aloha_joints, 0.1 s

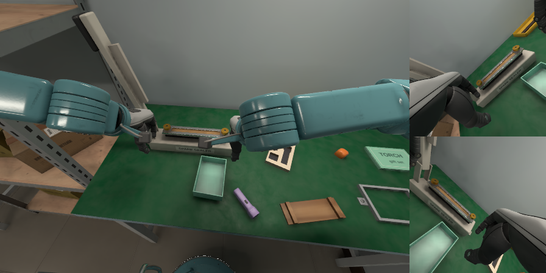R joints 100 26 -90 131 56 -101 105, 418 -63 173, 0 0 -100, 100 -6 0, 27, tips 15 18 124, 15 76 126, 6 44 74. L joints 127 50 -119 139 58 -70 93, 431 174 173, 0 0 -100, -100 6 0, 26, tips 15 -18 124, 15 -75 125, 6 -43 74. Torso joints 281. Base. Camera 156 4 514, 66 3 -75, 5 -100 0
[2.219, 0.874, -2.084, 2.420, 1.019, -1.215, 1.616, 0.27, 0.015, -0.018, 0.124, 0.015, -0.075, 0.125, 0.006, -0.043, 0.074, 1.741, 0.462, -1.563, 2.289, 0.973, -1.756, 1.828, 0.28, 0.015, 0.018, 0.124, 0.015, 0.076, 0.126, 0.006, 0.044, 0.074, 0.281, 0.000, 0.000, 0.000]

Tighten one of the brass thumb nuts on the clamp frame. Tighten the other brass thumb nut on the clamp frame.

done
